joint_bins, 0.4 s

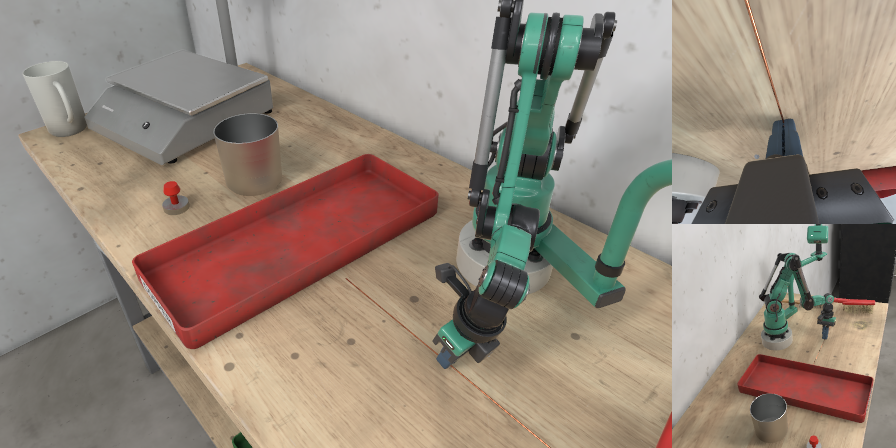R joints -51 29 166 -15 100 -59, 174 138 14, 9 -29 -95, 95 31 0, 1. Camera 433 504 568, -24 -76 -61, -94 33 -4

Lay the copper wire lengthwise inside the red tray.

128 104 105 128 128 128 3
